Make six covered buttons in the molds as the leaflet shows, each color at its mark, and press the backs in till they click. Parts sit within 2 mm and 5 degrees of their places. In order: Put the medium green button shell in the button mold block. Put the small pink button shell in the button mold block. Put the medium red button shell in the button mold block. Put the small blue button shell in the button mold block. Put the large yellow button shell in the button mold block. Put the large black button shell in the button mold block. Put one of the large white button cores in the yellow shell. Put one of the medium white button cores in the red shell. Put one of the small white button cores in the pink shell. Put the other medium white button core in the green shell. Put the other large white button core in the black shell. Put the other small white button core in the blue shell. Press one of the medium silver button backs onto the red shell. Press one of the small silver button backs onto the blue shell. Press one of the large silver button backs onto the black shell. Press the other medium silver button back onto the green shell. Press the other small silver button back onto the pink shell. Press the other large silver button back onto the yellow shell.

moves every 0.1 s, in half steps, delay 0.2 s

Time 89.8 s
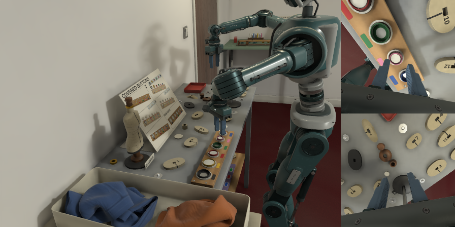C524 R561612673500600500580500560038e636547681 L548648535500600500455500589033e545569463

L525496589e470508597
L528500588
L526510587
L524520581
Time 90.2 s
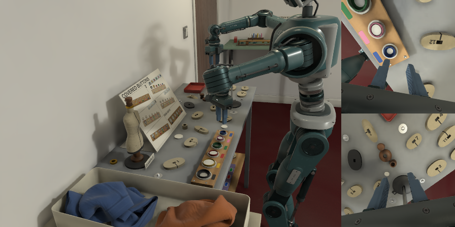C524 R561612673500600500580500560038e636547681 L553645553500600500455500589039e538570480

L517530560
L509534536
L504524513
hold
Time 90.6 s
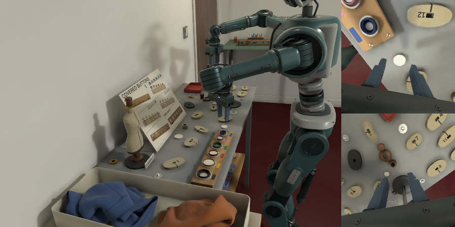C524 R561612673500600500580500560038e636547681 L557650568500600500455500589047e536575498

L500502500
hold
L500504500
L501524498
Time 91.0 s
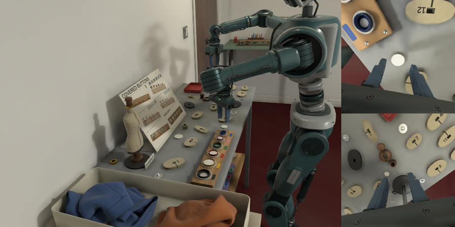C524 R561612673500600500580500560038e636547681 L558652569500600500455500589047e537577501

L503546499
L503548499
L500536500
L498522499
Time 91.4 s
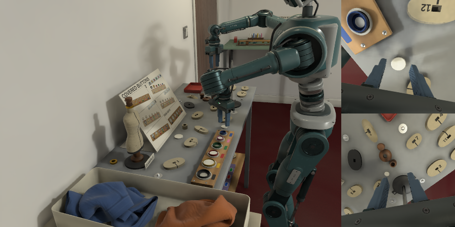C524 R561612673500600500580500560038e636547681 L558658569500600500455500589047e537579501

L500512500
hold
hold
hold
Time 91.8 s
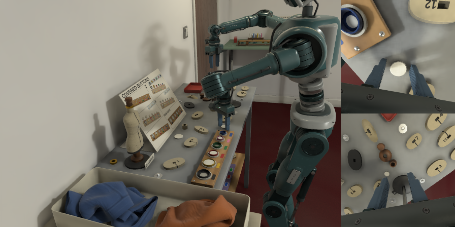C524 R561612673500600500580500560038e636547681 L558662569500600500455500590047e538582502

L500500500500500500460
L500500500500500500460
L500500500500500500460
L500500500500500500466
hold
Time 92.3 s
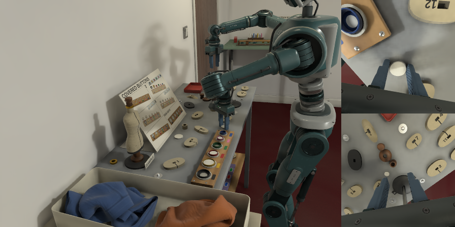C524 R561612673500600500580500560038e636547681 L558662569500600500455500590032e538582502

hold
L500488500
L500468500
L496444491
L491424473
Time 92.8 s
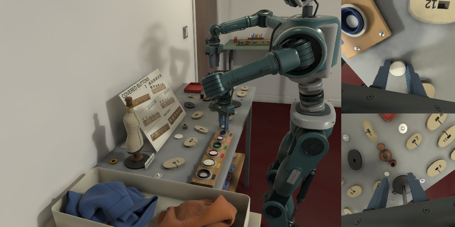C524 R561612673500600500580500560038e636547681 L558662569500600500455500590031e538582501

L485428450
L476452423498500499500
L470478407
L467494401
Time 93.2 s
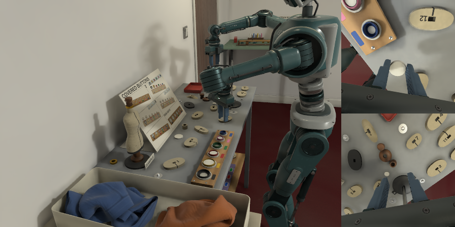C524 R561612673500600500580500560038e636547681 L556648564500600501455499589031e536574494

L467500401e530478399
L467500401e538478401
L468502399e546478402
L468502399
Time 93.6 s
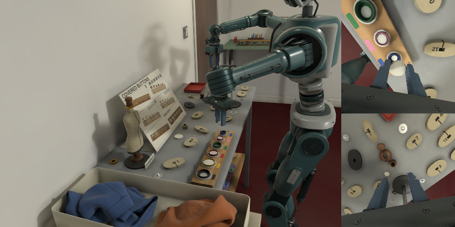C524 R561612673500600500580500560038e636547681 L551645546500600500455500589031e541569472

L471504410
L478506428
L487506455
L495504479
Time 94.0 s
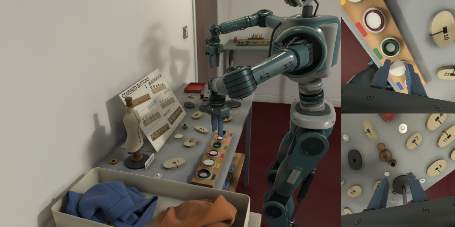C524 R561612673500600500580500560038e636547681 L543645523500600500455500589031e552565453

hold
hold
hold
L498524504
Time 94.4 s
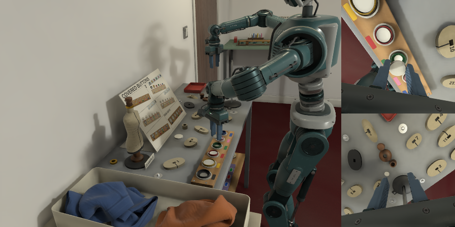C524 R561612673500600500580500560038e636547681 L542646516500600500455500589031e556564448

L500546504
L501544503
L499528502
L500516500
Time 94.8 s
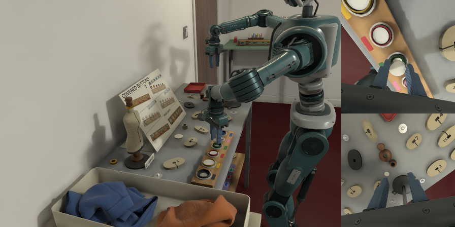C524 R561612673500600500580500560038e636547681 L542652517500600500455501589031e554566450

L500510500500500500511
L500506500
hold
hold
hold
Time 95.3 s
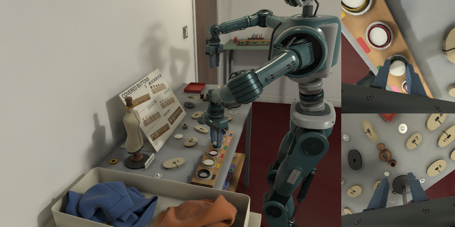C524 R561612673500600500580500560038e636547681 L542655517500600500455500589031e554568451

hold
L500500500500502500500
L499480502502508501500
L493462505502514501500
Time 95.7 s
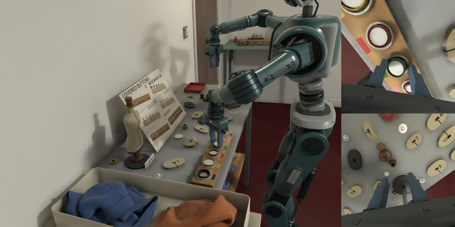C524 R561612673500600500580500560038e636547681 L542655517500600500455501589042e554568451

L473452522500524500500
L450454542498532499515e467482539
L433470558500534500500e456486556
L426488564500534500500e454492564
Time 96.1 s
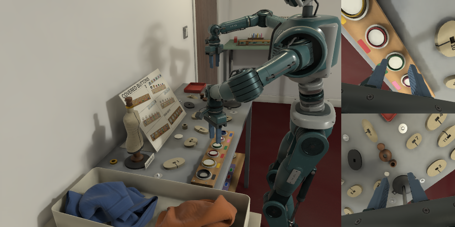C524 R561612673500600500580500560038e636547681 L539649519500600500465500594042e553566451

L426498564501536498500
L425498565501536498500
L425500565502534501500
L425502565502534501500
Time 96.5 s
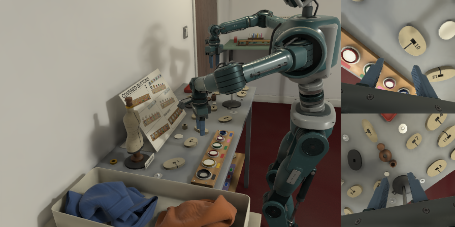C524 R561612673500600500580500560038e636547681 L524645531500600500490500599057e544564464

L426508564502536501500
L430518559502534501500
L449532544502528501500
L470538525499522502500
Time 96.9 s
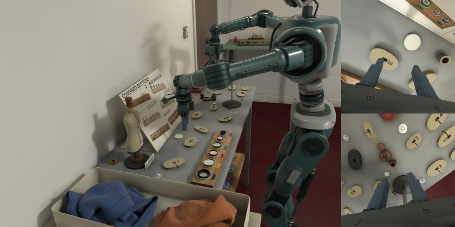C524 R561612673500600500580500560038e636547681 L508646545501600500516500599057e537566481

L487526509499512502500
L496510503
hold
hold
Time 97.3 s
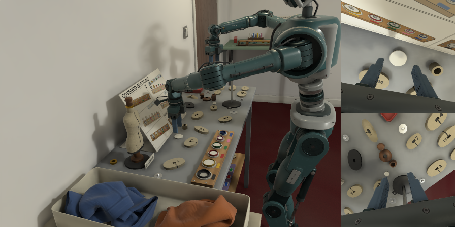C524 R561612673500600500580500560038e636547681 L500652551500600499532500595057e536571492

L498526499
L496548498
L499550497
L498536499
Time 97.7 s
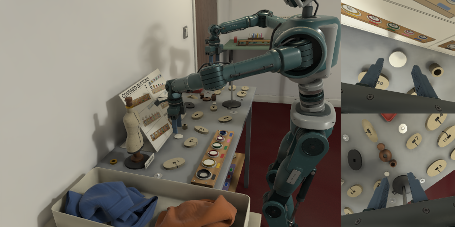C524 R561612673500600500580500560038e636547681 L500654552500600500532500595057e536572492

L500522500
L499510502502500501460
L500504500500500500460
L501502498500500500460
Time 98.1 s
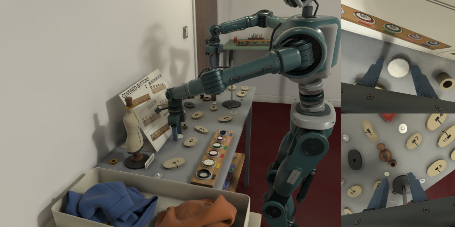C524 R561612673500600500580500560038e636547681 L499662551500600500532500595057e537576494

L500500500500500500460
L502500501500500500490
L500500500500500500490
R500502500500502500500 L500496500500500500490
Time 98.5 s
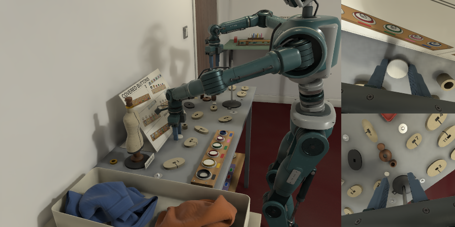C524 R561612673500600500580500560038e636547681 L499662551500600500532500595041e537576494

R498508495502510501500 L500480500500496500500
R497516487502518501500 L501456498500490500500
R496526480502528501500 L502432483500484500500
R496532476504536502500 L507422463500478500500e499448448
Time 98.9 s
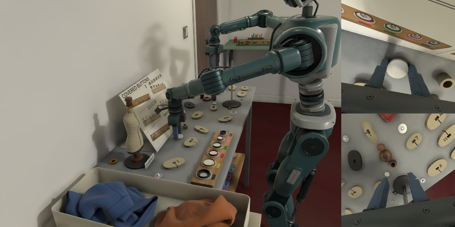C524 R561613672499600500581500558038e636548681 L500661551500600500531500595041e537576494

R496536471504540502500 L516440436500476500500e508456426
R494538472504542502500 L522466415498476499500
R495540470504544502500 L525486401499478497500
R495540470506544501500e477500493 L523494400501478498500
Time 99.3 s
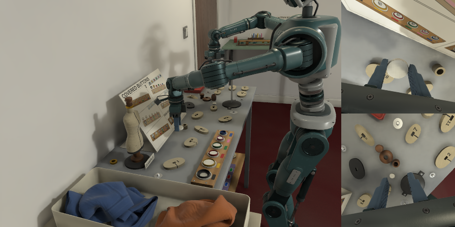C524 R560619668499600503593500537038e634549681 L501647544499600500516500599041e537567483

R495540470506544501500 L526502399500476500500
R495538470504544500500 L528502400498476499500
R495540470504544500500 L526502399498476499500
R495540475504544500500 L525500401498476499500
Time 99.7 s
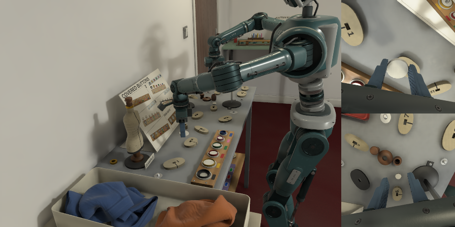C524 R559628661500600507600500505038e628550679 L507645523499600501499499600041e544564463

R496542473504544500500 L526500399500478500500
R495542475504544500500 L526500399500478500500
R495542475503544499500 L525500401500476500500
R496542478504544497500 L525500401498476499500
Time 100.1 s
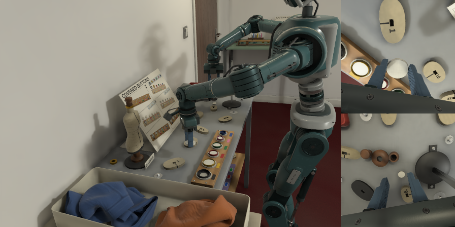C524 R558636655503599510596500473038e622554677 L513645502500600500482500598041e556563447

R496542480504542497500 L525500401498476499500
R497542483504540497500 L526502403500478500500
R499536488503534499500 L522506419500482500500
R499526493503526499500 L516506441500486500500
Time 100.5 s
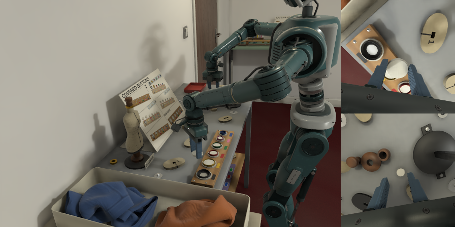C524 R557645651508599511583500444038e615558673 L518645480500600500465500594041e571561435

R499514497501514498500 L507504468
R498506499500504500500
L501500498498500499500
hold
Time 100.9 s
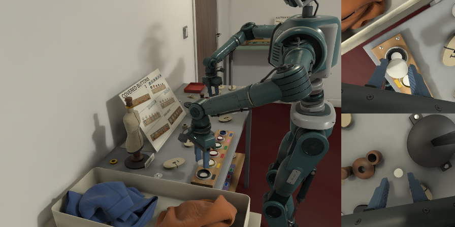C524 R557651649511599511570500429038e612562671 L522646467499600500456499590041e580560430

hold
R502524501 L498526499
R503546504 L496548498
R504550502e491520491 L496546498
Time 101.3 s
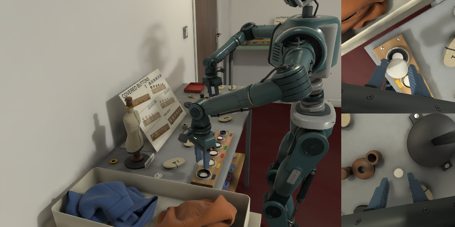C524 R557652649511599511570500429038e612562671 L522646467500600500456500590041e580560430

R500536500 L498528499
R500520500 L500516500
R502510501500500500462 L502512501500498500511
R500502500 L500506500
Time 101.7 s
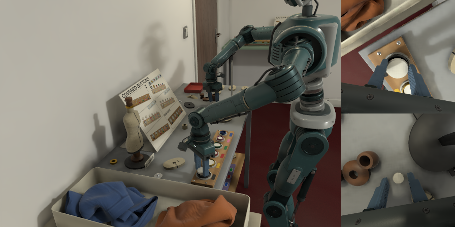C524 R557660649511599511571500429038e610566669 L522654467500600500456500590041e576561432

hold
R498500499
hold
hold
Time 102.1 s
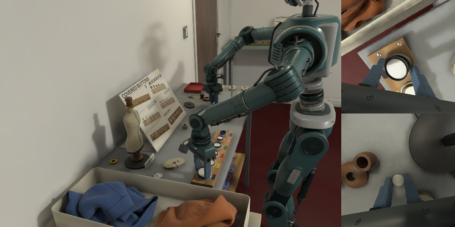C524 R558662649511599511571500429022e610567669 L522655467500600499455501589052e575561433

R500496500 L499498502
R500478500500492500500 L499490502502498501500
R499454497500480500500 L500478500502496501500
R499432479500468500500 L497472501500494500500
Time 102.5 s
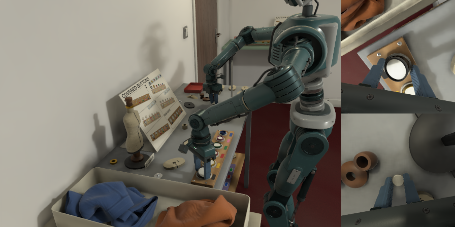C524 R557661649511599511571500429022e610567669 L522655467500600499455501589052e575561433

R500424455500460500500 L490472502500494500500
R497442425500454500500 L475474505500492500500
R495470403501454498500 L462476508500490500474
R495490393501454498500e450492462 L453478513500488500500
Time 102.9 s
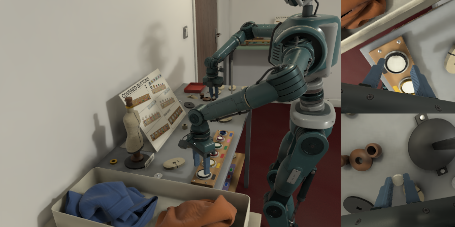C524 R557649645508599513584500446022e612560671 L521650467500600500452500588052e577560432

R494498392500454500500e447496454 L453482513501488498500
R495500393500454500500e447498449 L452488512500488500500
R496500391500456500500 L447494512500490500500e458502526
R495500390500456500500 L446498513500490500500
